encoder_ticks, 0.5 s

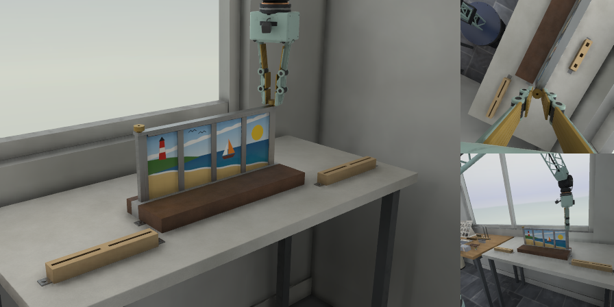R joints 14 46 85 0 49 -124, 886 -219 246, 0 0 -100, 94 33 0, 26. Torso joints 219. Base. Camera -198 885 567, 72 -62 -31, -65 -76 1
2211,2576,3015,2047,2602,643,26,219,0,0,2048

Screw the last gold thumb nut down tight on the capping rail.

2211,2575,3018,2048,2600,1149,22,219,0,0,2048
